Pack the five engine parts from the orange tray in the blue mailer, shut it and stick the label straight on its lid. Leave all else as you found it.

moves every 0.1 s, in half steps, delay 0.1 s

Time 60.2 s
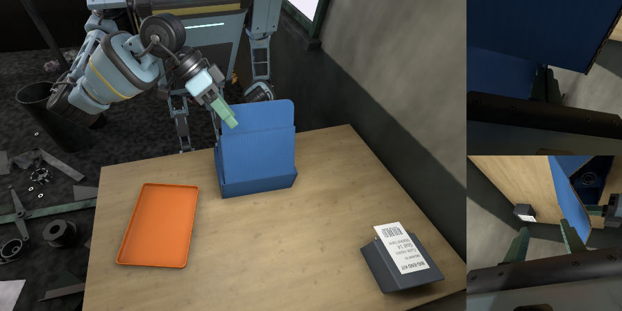C551 R507587348561575476485540590052e412588362 L543629362532508406594506532002e541658482

R555506536498488506500
R535516532
R514528533496500501500
R499536533493502502500
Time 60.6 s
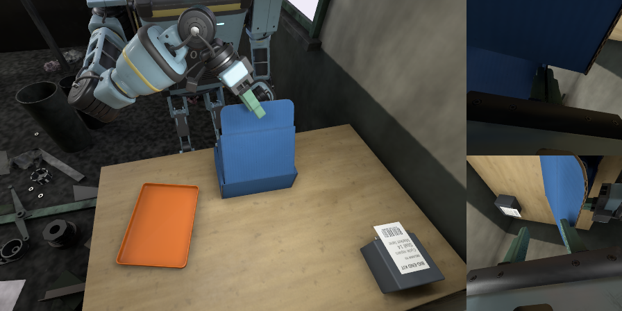C551 R518588355560578480477540588052e419587363 L543629362532508406594506532002e541658482

R493544525493504502500
R494552515495504505500
R498556501500502508500e493516502
R501554490506504510500
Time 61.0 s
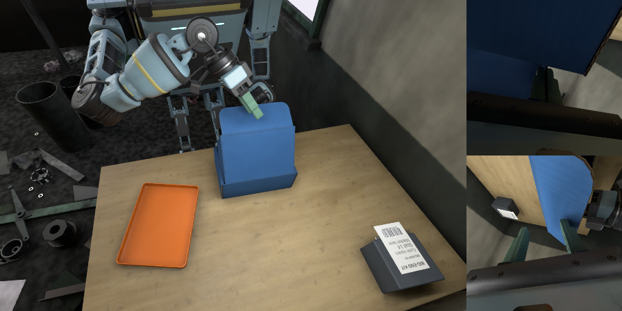C551 R517596361558577476478544587052e419592364 L543630362532507406594507532002e541658482

R501550482511504511500
R503546480516504511500
R503540480522502512500
R503538482528502512500
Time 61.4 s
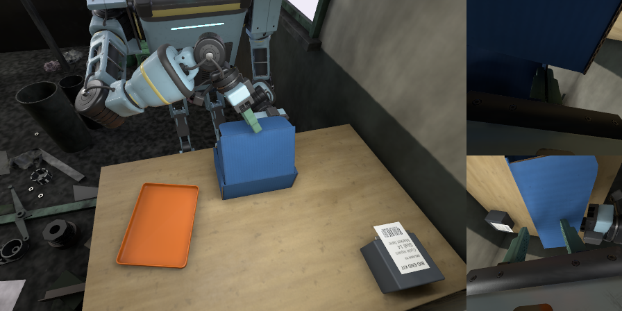C551 R518607358551585483476533591052e421594364 L543629362532508406594506533002e541658482

R502534484528502512500
R501528488522502510500
R500518492512502508500
hold
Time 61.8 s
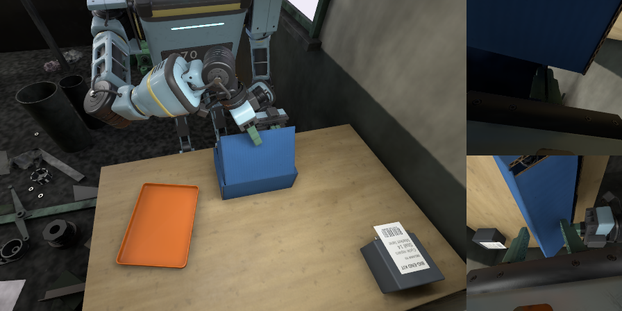C551 R518612356544590498474514596052e424595365 L543629362532508406594506533002e541658482

hold
hold
L500498500499500498535
hold
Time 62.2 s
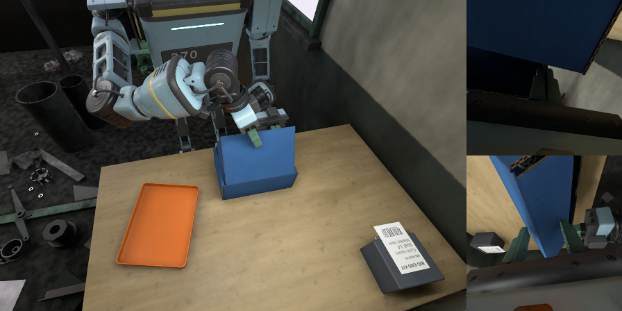C551 R518613356542591500474512596052e425595365 L543629362532508406594506533005e541658482

hold
hold
L500502500
hold
L497500512
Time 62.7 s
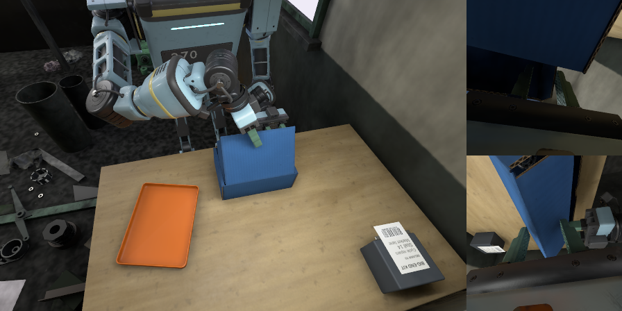C551 R518613356542591500474512596052e425595365 L543629362532507406594505533037e541658482

L489500534
L491500549
L504498553
L536498543501500498500
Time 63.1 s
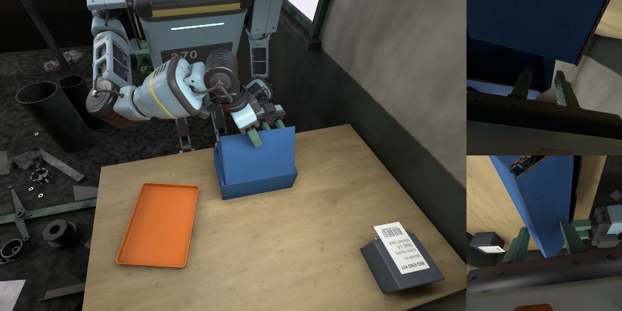C551 R518613356542591500474512596052e425595365 L542629369532507406594505533037e539658488

L574498526504500495500e572482532
R498508499492500498500 L586494496508498486500e594476499
R495518509480500497500 L570486463514498471500
R493526517471502494500 L551480443519500462500
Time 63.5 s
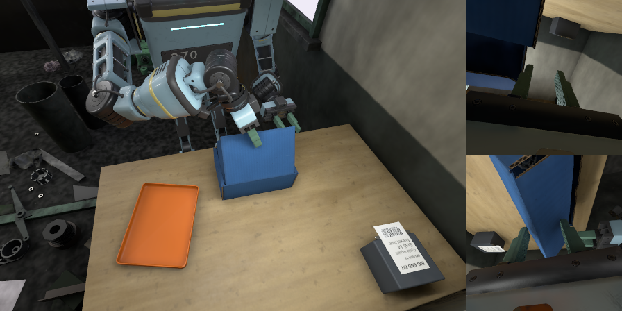C551 R518613356543590496474516595052e423596365 L556628373533508406594496533037e557653491

R492532521465502491500 L542480439521500460500
R492534521461500489500 L542482439521500460500
R493538519461500491500 L540482438521500460500
R493538517463500492500 L540486438523502461500
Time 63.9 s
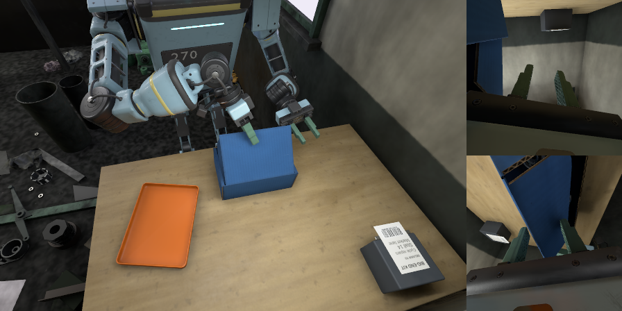C551 R517620361550582473477543587052e417602366 L566623360537512408588463530037e571646475

R494538513463500492500 L542490439523502461500
R495532511 L542496439523502461500
R495522509506500502500 L540502438523504461500e538454446
R496514507526500505500 L540506436523504461500e533454449
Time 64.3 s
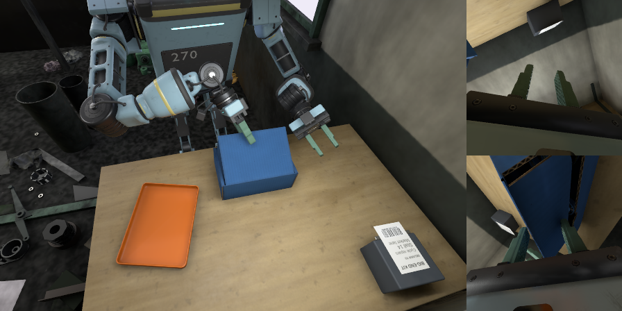C551 R516626364553573457480560577053e415606367 L574622348539517410575437521037e578640465

R496510505533502509500 L542510439523504461500
R496508505537502510500 L540514438525506461500
R496508505539500511500 L540520438525506463500
R496512507539500511500 L540522438525506463500
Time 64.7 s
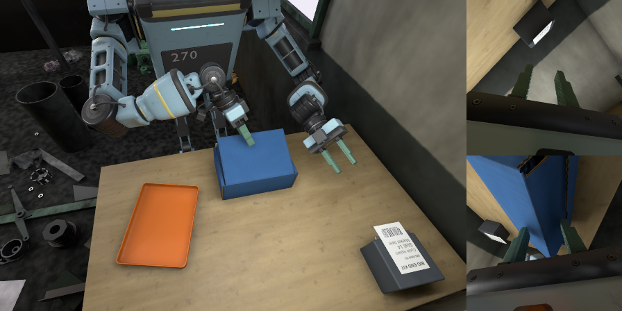C551 R516627366549583474477541588052e416606367 L584624335542521412553415505037e583630454

R496516507539500509500 L540526438525506463500
R496522507539500509500 L540528438525506463500
R496526505539500511500 L538532438525508463500
R497528503537500510500e514504504 L536530443523508467500
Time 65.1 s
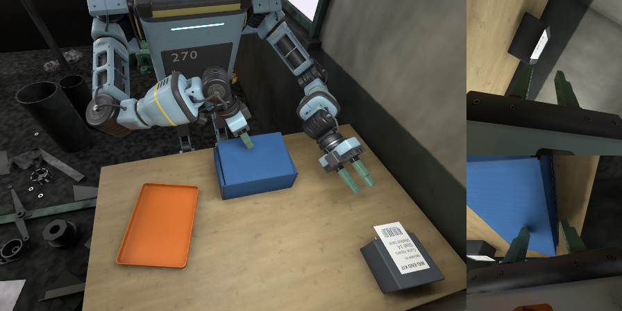C551 R515630368543590499474514596052e419607368 L593629321545526414527405486037e583622443

R498526499531502508500 L530526452520506472500
R498518499521502506500 L520516466513504481500
L506508485
R499490498502502501500
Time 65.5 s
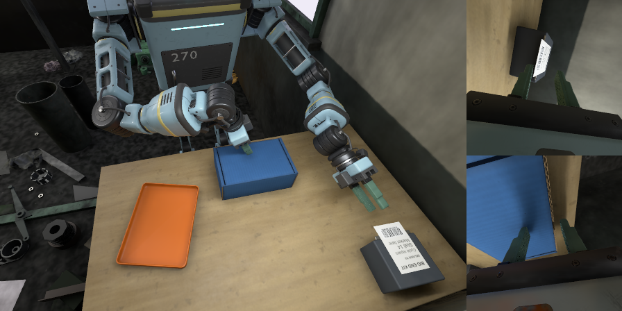C551 R515635368537591519475490596052e421608369 L600634311547529417506405470037e580616433

R496464493500506500500
R491450481498514499500
R482460466496526499500
R476474458494534498500
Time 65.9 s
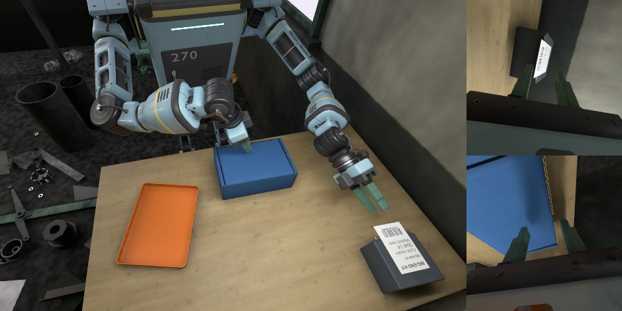C551 R514629366538591517480490597052e421605368 L600634310547529416506405470037e579616433

R475480454494536498500
R475482454494538498500 L500500500
R473484453494538500500
R473486453494536500500
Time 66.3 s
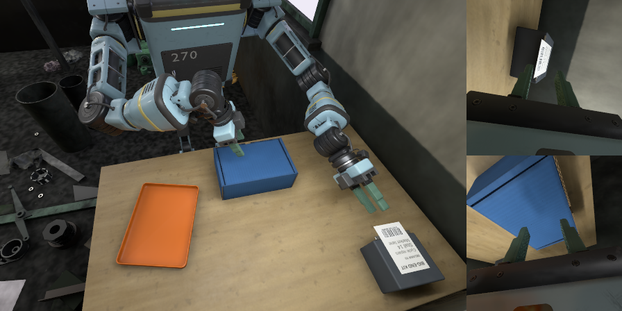C551 R509624356542591503507494600052e415603366 L600635310547529416506405470037e579616433

R473486453494536500500
R475486456496534501500
R476486460496532501500
R483490472496522501500
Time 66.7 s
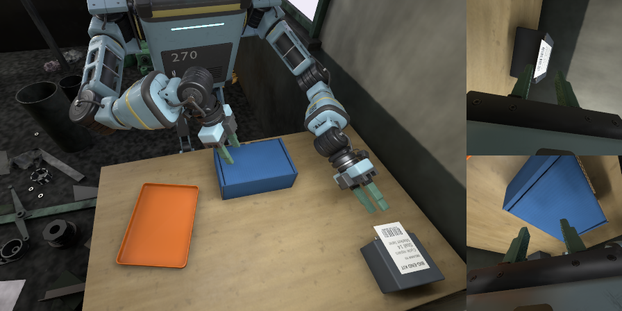C551 R503621346541591488533498594052e411602365 L600635310547529416506405470037e579616433

R492494490498510501500
R499500498
hold
hold
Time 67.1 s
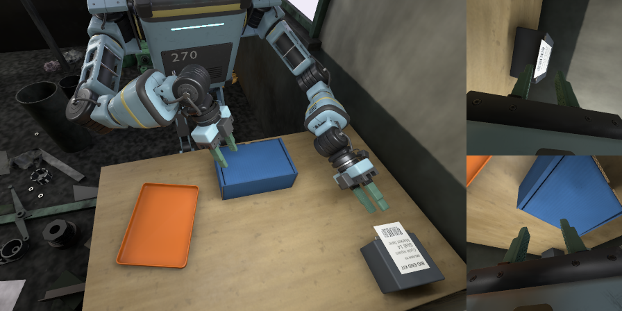C551 R501619343538591482543500590052e410601365 L600635311547529417506405470037e579616433

hold
R500500500500500500476 L509512482
L520522466
R500500500 L521522462
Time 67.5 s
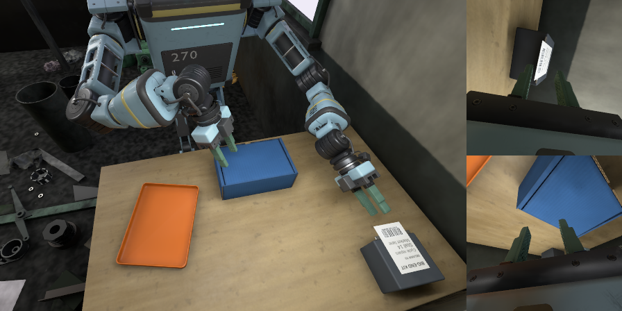C551 R501619343538591482543500590033e410601365 L602637307547529416506405470037e576615429

L518514465
L514506471
L513502476
L508500488
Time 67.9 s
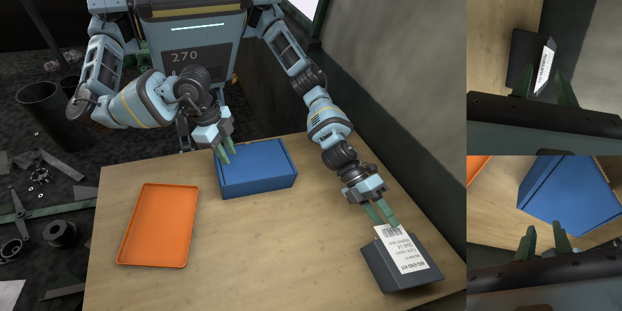C551 R501619343538591482543500590028e410601365 L605639301547529416506405470037e571612423

L503500497
hold
hold
L500500500500500500463
hold
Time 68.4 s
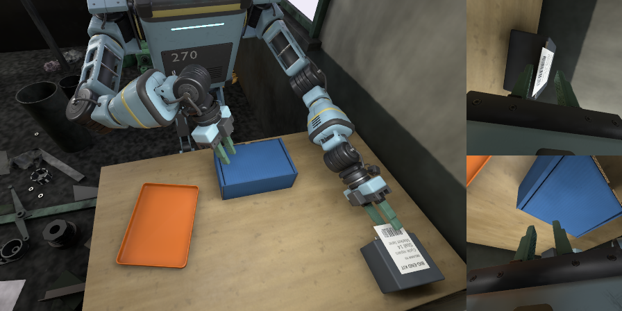C551 R501619343538591482543500590028e410601365 L606639300547529416506405470037e569611421

hold
hold
hold
hold
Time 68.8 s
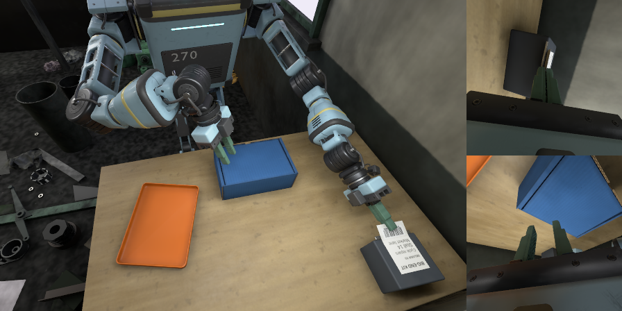C551 R501619343538591482543500590028e410601365 L606639300547529416506405470000e569611421

L499496502
L495476511
L485456523498500499500
L471440540492500498500
